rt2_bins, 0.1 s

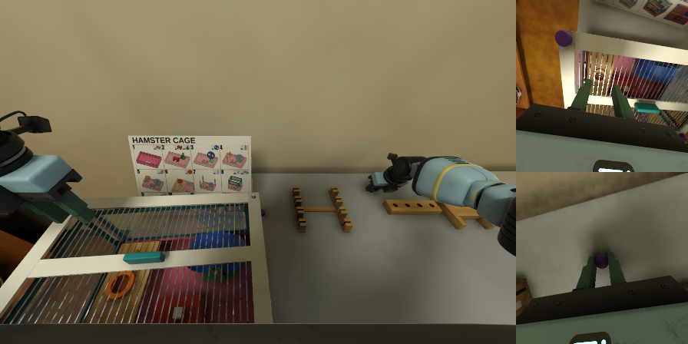R 652 -493 776, 34 0 -94, -1 -100 0, 22. L 338 330 1082, 0 0 -100, 0 -100 0, 38. Base. Head 0 45. Camera 177 0 1353, 71 0 -71, 0 -100 0

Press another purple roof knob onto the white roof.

0 127 130 136 128 128 128 254 128 128 128 128 128 128 168 128 128 128 128 128
